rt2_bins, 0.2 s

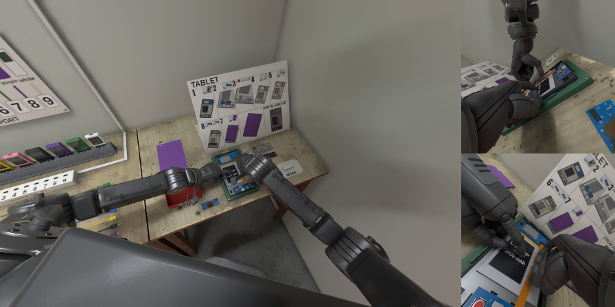R 485 57 18, 4 3 -100, 87 50 5, 0, tips 16 31 90, 17 47 93, 5 37 53, -9 36 47, -18 35 43. L 436 132 0, 25 -25 -94, -68 64 -35, 0, tips 27 -66 79, 24 -97 100, 4 -34 54, -8 -32 50, -19 -31 46. Base. Head 13 54. Camera 122 18 641, 57 13 -81, 22 -97 0

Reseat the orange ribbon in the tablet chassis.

0 128 128 128 128 128 128 255 128 128 128 128 128 128 128 128 128 128 128 128 128 128 128 127 129 125 128 128 128 255 128 128 128 128 128 127 128 128 128 128 128 128 128 128 128 128 128 128 128 128
